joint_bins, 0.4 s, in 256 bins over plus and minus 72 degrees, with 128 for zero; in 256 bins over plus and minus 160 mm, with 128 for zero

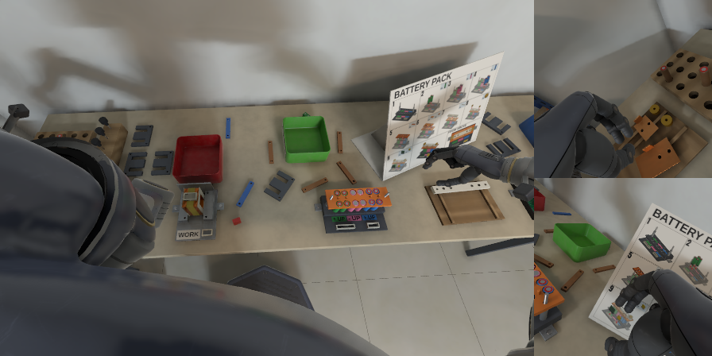R joints 53 54 -58 51 95 -78 -65, 557 -294 992, -5 33 -94, 62 75 23, 40, tips 15 19 124, 23 74 125, 6 74 125, -10 40 66, -22 39 59. L joints 60 35 33 84 -21 -72 7, 139 735 1011, 5 6 -100, 20 -98 -5, 7, tips 16 -38 122, 23 -60 124, 6 -60 124, -10 -40 63, -21 -39 57. Torso joints 715. Base. Head 22 62. Camera 93 24 1557, 43 17 -88, 37 -93 0

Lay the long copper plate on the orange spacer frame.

128 128 128 128 128 128 128 108 128 128 128 128 128 128 128 128 128 128 128 128 128 128 128 138 134 131 121 115 125 135 48 127 139 131 129 123 129 128 124 130 128 128 130 128 128 130 128 128 128 128 128 128
